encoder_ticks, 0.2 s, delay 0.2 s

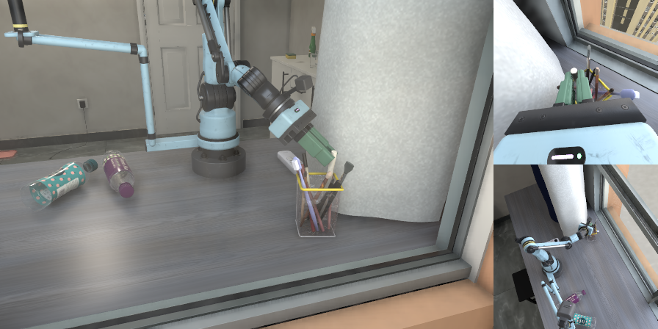R joints -4 -8 129 41 55 129, 372 142 166, 53 58 -62, 69 -72 -7, 10. Camera 1007 -220 460, -88 27 -40, 29 96 0
2001,1958,3519,2512,2675,3516,10

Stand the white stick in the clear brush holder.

2000,2003,3592,2509,2676,3518,0
